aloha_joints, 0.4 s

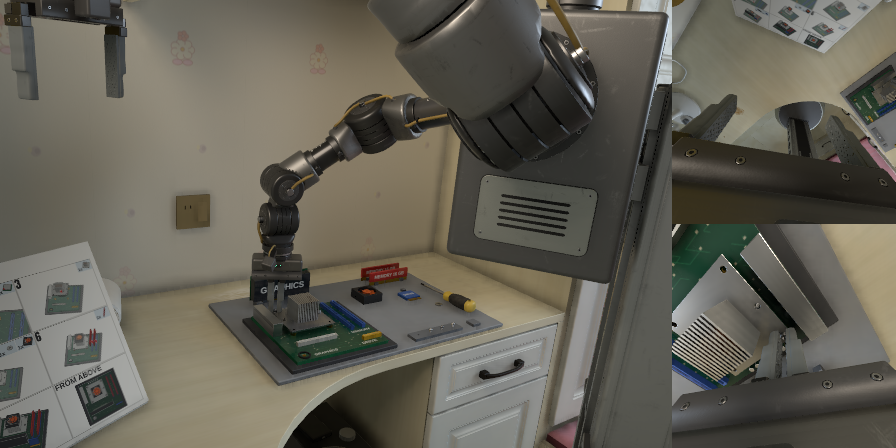R joints 78 17 -122 61 -53 5 -160, 585 -235 816, 0 0 -100, 86 51 0, 7. L joints 138 25 -133 84 -78 44 137, 555 310 1306, 0 0 -100, 0 -100 0, 110. Torso joints 850. Base. Camera 9 787 1351, 38 -88 -27, -91 -41 7
[2.416, 0.437, -2.326, 1.468, -1.354, 0.772, 2.392, 1.00, 1.353, 0.292, -2.138, 1.073, -0.917, 0.096, -2.800, 0.07, 0.850, 0.000, 0.000, 0.000]

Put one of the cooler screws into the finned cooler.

[2.416, 0.436, -2.326, 1.467, -1.354, 0.772, 2.392, 1.00, 1.333, 0.306, -2.078, 1.070, -0.954, 0.061, -2.622, 0.04, 0.850, 0.000, 0.000, 0.000]
